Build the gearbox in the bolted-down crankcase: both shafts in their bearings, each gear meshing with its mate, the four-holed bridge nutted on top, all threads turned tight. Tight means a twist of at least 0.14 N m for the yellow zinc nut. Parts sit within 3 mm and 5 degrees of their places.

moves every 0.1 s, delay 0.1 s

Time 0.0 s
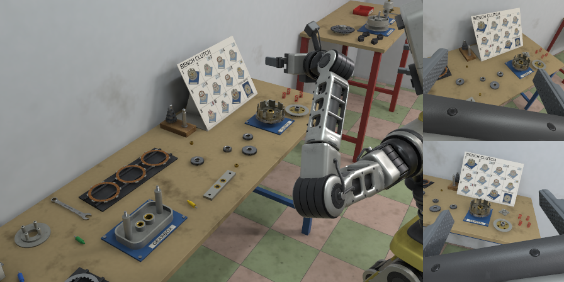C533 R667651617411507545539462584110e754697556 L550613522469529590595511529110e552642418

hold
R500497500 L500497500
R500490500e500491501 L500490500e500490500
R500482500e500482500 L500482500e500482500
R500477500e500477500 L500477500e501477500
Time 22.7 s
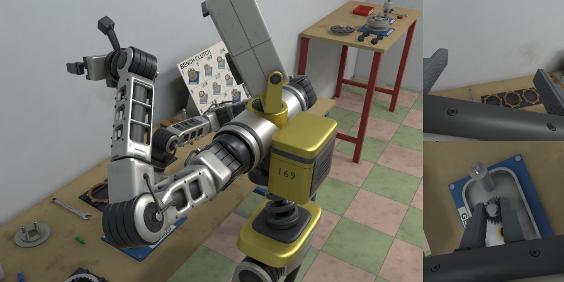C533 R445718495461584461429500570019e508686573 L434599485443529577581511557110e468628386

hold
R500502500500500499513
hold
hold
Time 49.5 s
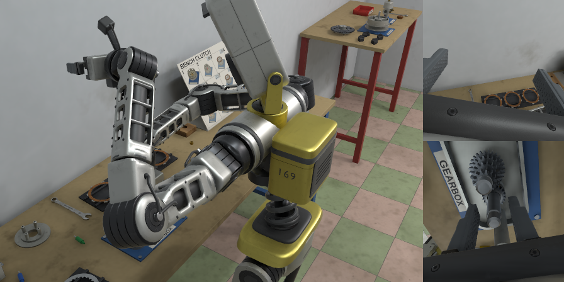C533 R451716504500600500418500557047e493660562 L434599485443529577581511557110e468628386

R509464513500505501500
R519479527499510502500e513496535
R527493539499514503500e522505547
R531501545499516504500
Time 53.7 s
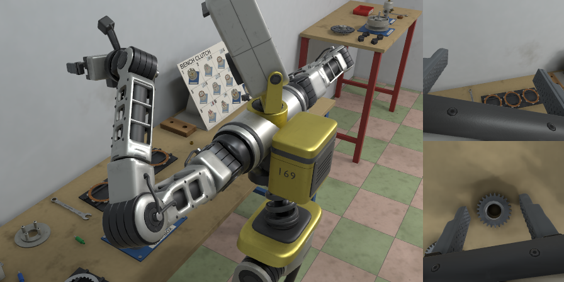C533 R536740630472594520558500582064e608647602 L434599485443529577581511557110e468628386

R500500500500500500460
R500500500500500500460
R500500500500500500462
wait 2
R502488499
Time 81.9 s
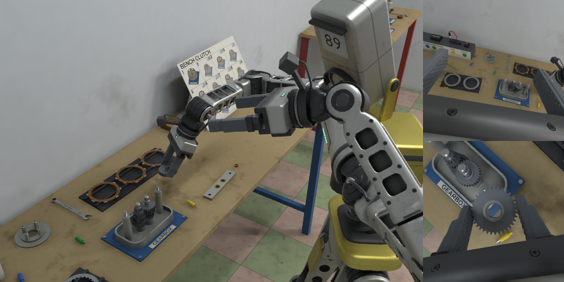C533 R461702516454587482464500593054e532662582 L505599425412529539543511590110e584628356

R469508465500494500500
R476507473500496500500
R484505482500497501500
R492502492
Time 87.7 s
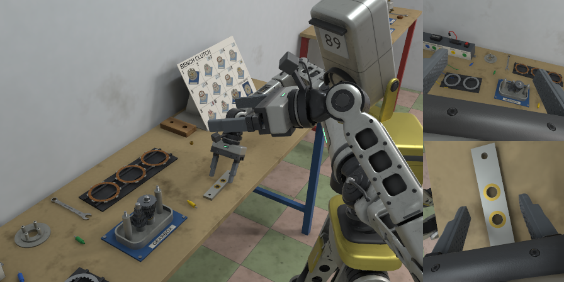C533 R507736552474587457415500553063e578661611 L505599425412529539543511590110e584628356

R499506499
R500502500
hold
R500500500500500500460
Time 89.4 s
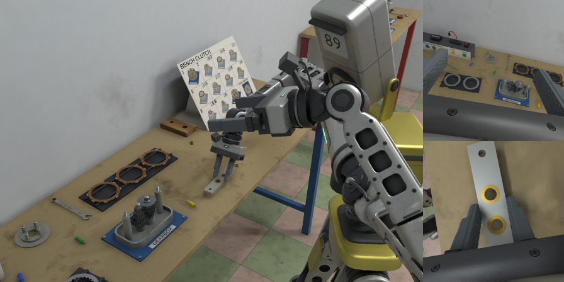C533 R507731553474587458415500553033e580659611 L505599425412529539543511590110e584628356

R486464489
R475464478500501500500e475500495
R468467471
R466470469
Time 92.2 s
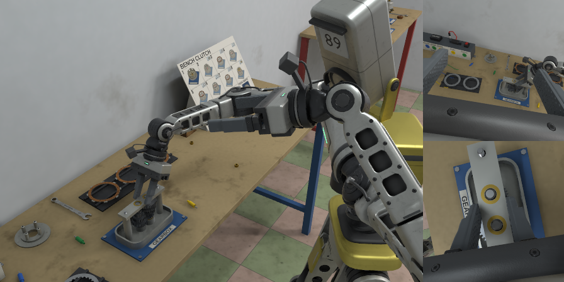C533 R448714499471587459418500557033e523666563 L505599425412529539543511590110e584628356

hold
R500502500500499500515
hold
R500502500500500500500
hold
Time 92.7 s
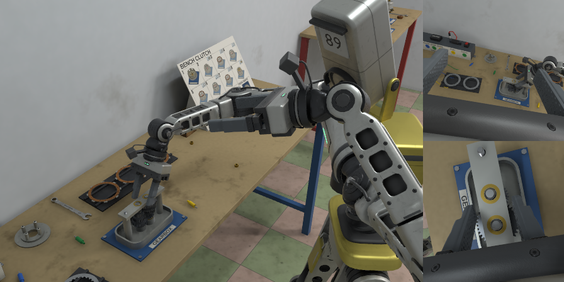C533 R448714499472587459418500557048e523666562 L505600425412529539543511590110e584628356

R500497500
R500487500
R502477503501499500484
R514479515503495500500
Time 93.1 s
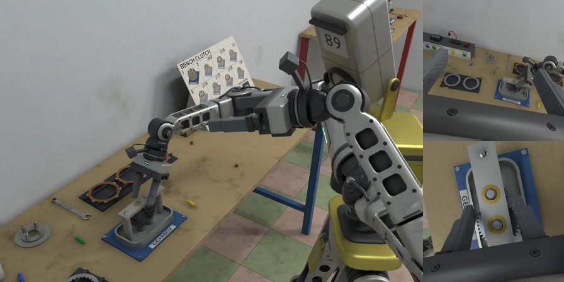C533 R448711499472587459418500557048e523663563 L505599425413529539543511590110e584628356

R526486528505491499500
R534495537506489499500
R538502540507487499500
R540507542508486498500e525496538
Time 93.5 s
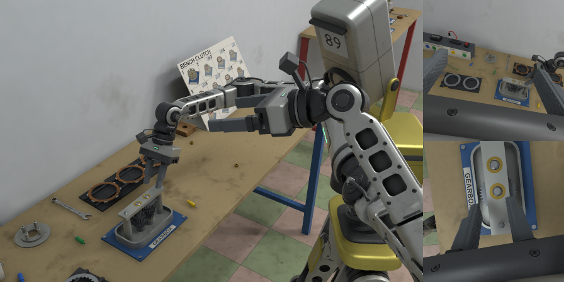C533 R457705510476589462412497547032e527661575 L505599425413529539543511590110e584628356

R540508542508487498500e526495535
R539508542508487498500e528495533
R539510542508486498500
R539511542508486498500
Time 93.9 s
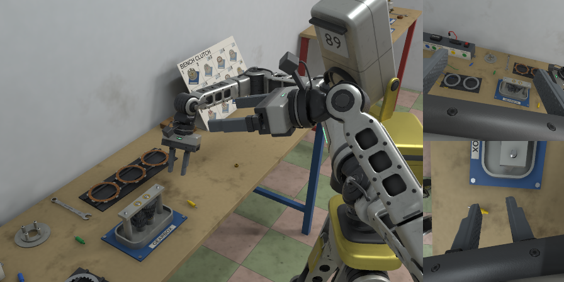C533 R476709530486594470404494526032e542659593 L505600425413529539543511590110e584628356

R539513542508487498500
R538513542508487498500
R538514542508486498500
R537515541508486498500
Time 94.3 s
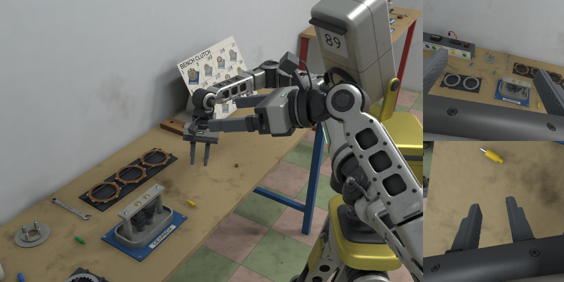C533 R491713546492597478401494508032e553658602 L505599425413529539543511590110e584628356

R536515540508487499500
R537516540508487499500
R536517540508487498500
R534518539507488498500
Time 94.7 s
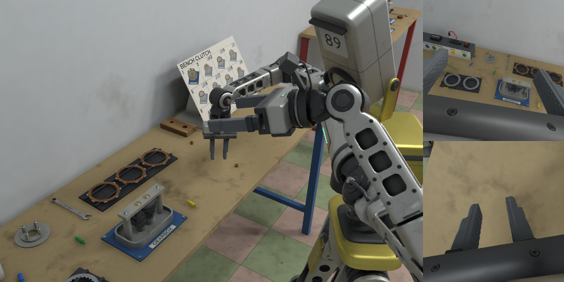C533 R509721566497599490401496484032e573656610 L505599425413529539543511590110e584628356

R531518535507489499500
R524514527506491499500
R516509518504494499500
R507504509
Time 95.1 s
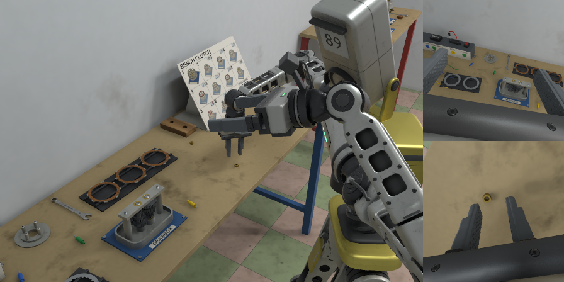C533 R521728580500600499405500469032e584653612 L505599425412529539543511590110e584628356

R502501502
R500500500500500500500
hold
R500501500
R499509499
R499518497
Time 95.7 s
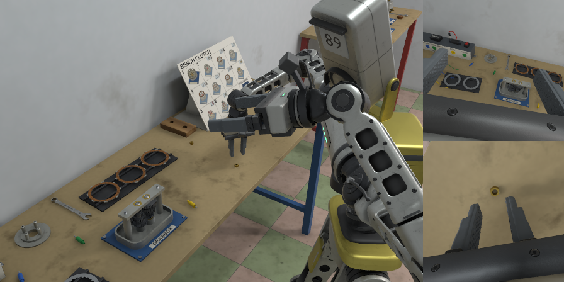C533 R523728581500600500405500468032e585653612 L505599425412529539543511590110e584628356

R499522498500499500500
R499523499
R500519500
R500513500
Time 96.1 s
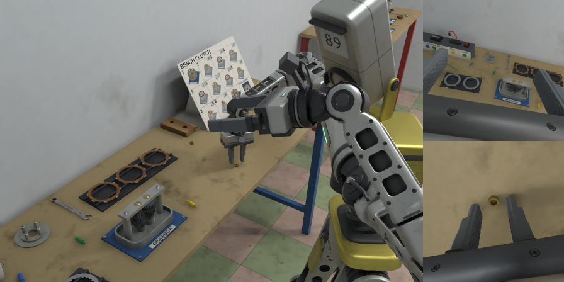C533 R522739580501600500406500467032e581657612 L505599425412529539543511590110e584628356

R500506500
hold
hold
R500500500500500500468
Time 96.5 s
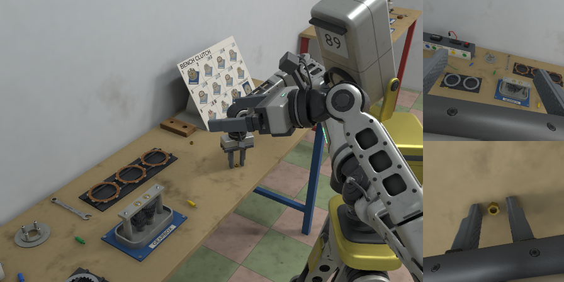C533 R522741581500600500406500467032e581657612 L505599425412529539543511590110e584628356

hold
hold
hold
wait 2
R500489500
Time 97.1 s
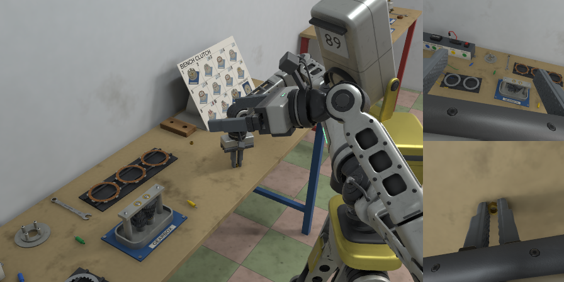C533 R522741581500600500406500467012e581657612 L505599425412529539543511590110e584628356

R499477499
R497470497500498500500
R493468493500495500500
R483469482500489500500
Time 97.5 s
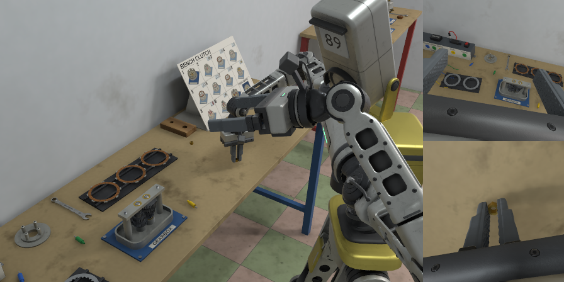C533 R522733580500600500406500466012e582655612 L505599425412529539543511590110e584628356

R475472472500482500500e469502494
R470475467500479500500e461501491
R469477466500478500500
R469478465500478500500
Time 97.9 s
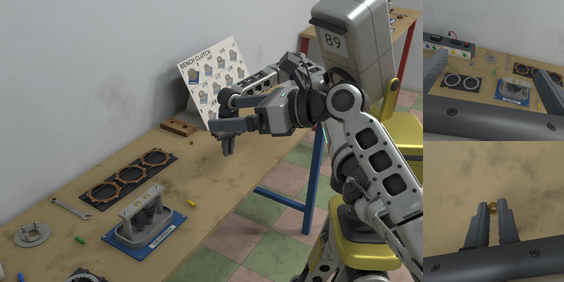C533 R510719567500600500419500441012e566655608 L505600425412529539543511590110e584628356

R468479465500478500500
R467481464500478500500
R467482464500478500500
R467483463500479501500
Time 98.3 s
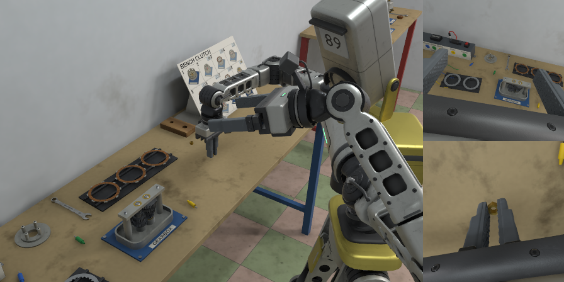C533 R496710552501600500443500418012e548655598 L505599425412529539543511590110e584628356

R467485463500479501500
R466487463500478500500
R466489463500478500500
R468492464500480501500
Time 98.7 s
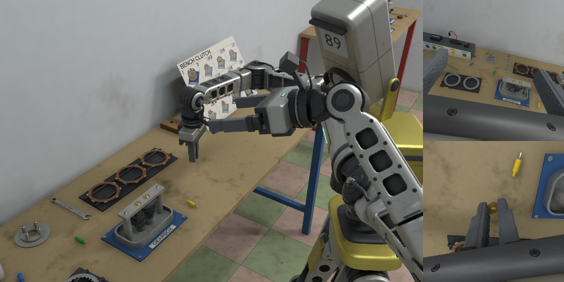C533 R481703536501600500473500404012e532653583 L505599425412529539543511590110e584628356

R471494467500482501500
R477496475500485501500
R484497484500490501500
R492499493
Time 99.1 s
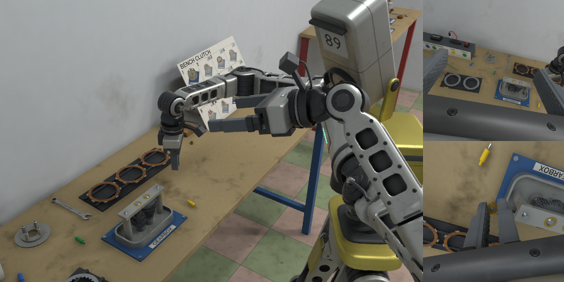C533 R470701523500600500498500400012e524652569 L505600425412529539543511590110e584628356

R498500498500499500500
hold
hold
B501500501
B508500510
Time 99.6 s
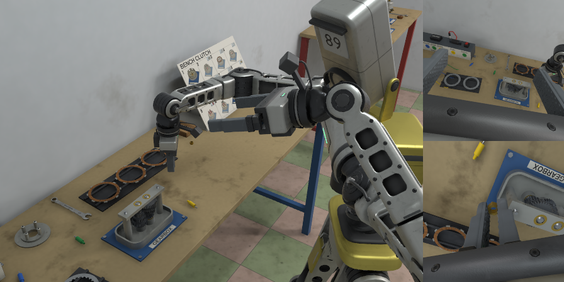C533 R469701522500600500500500400012e523652569 L505599425412529539543511590110e584628356

B519500527
L498501499 B530501544
R498501498 B538502555
B541503559
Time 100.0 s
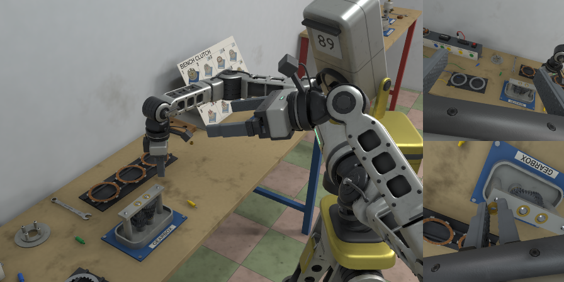C533 R456701510500600500510500400012e502652559 L502599417409529530534511593110e587628355

R500500499 L500500499 B539502556
B531501546
B520501530
R501499502 B508501512
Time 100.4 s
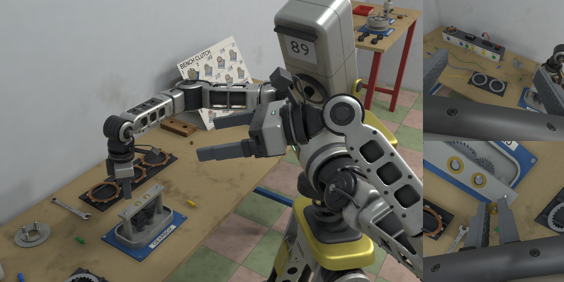C533 R438701486500600500525500403012e478652545 L497600402406529516520510598110e591628355

L501499501
R501499502
L500500501
hold
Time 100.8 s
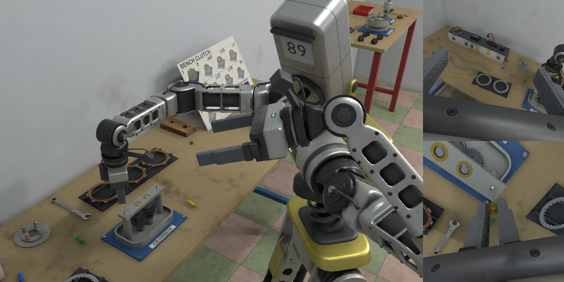C533 R437701486500600500526500403012e478652545 L497599402405529515519511598110e591628355

hold
hold
R500501500
R501508500
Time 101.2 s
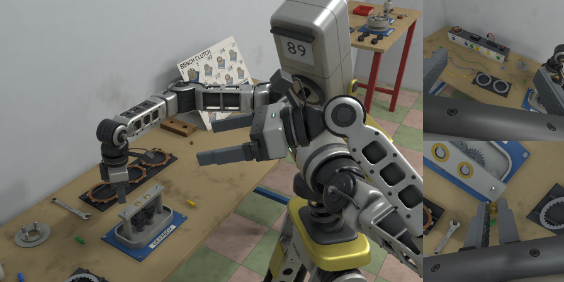C533 R437701485500600500526500403012e478652545 L497600402405529515519511598110e591628355

R502515500
R502519500
R502518500
R502513500
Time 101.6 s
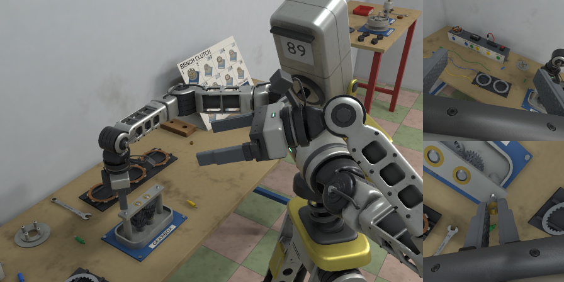C533 R438707485500600500526500403012e478654545 L497599402405529515519511598110e591628355

R501508500
R500506500
R500506500
hold
